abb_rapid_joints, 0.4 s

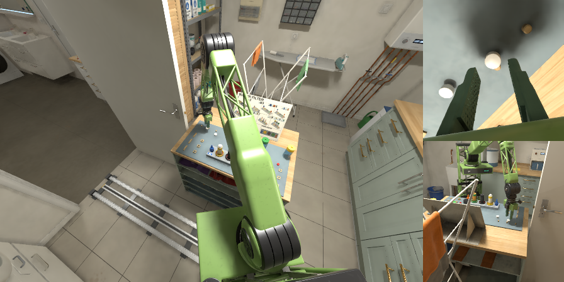R joints -7 59 96 0 25 82, 908 97 896, 0 0 -100, 97 26 0, 38. Torso joints 842. Base. Head -8 50. Camera 16 184 1759, 64 -9 -77, -14 -99 0
MoveAbsJ [-6.6,59.3,95.6,-0.2,25.1,81.7], vmax, fine, tool0;
g_MoveTo 38.1;
Set_torso [841.7];
Set_base [0.0,0.0,0.0];
Set_head [-7.9,49.9];

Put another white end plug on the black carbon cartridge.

MoveAbsJ [-6.6,60.9,95.5,-0.1,23.5,81.7], vmax, fine, tool0;
Set_base [-0.1,-0.1,0.0];
Set_head [-7.8,50.0];
